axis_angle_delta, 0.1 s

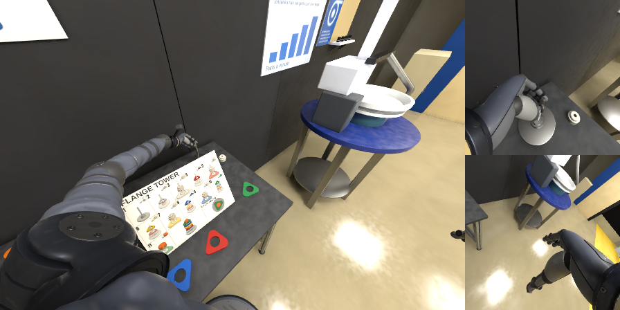R 425 -319 386, 0 0 -100, 100 0 0, 96, tips 15 -12 123, 21 106 124, 4 106 125, -13 107 122, -28 104 102. L 647 600 167, 55 -46 -70, -65 -76 -1, 2, tips 4 -44 121, 20 -58 125, 2 -64 128, -12 -52 122, -28 -54 110. Base. Head 30 42. Camera 125 41 736, 64 37 -67, 50 -87 0

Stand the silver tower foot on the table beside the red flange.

right position: -0.1 0.1 0.1; rotation: -0.39 -0.92 0.01 0.1
left position: -0.5 0.0 -0.6; rotation: 0.02 0.96 -0.27 0.6; gripper: 0.6; thumb: 0.0 0.3 0.0; index: -0.1 -0.2 -0.1; middle: 0.0 -0.2 -0.1; ring: 0.0 -0.3 0.0; little: 0.0 -0.3 0.0
base: 0.0 0.0 0.0
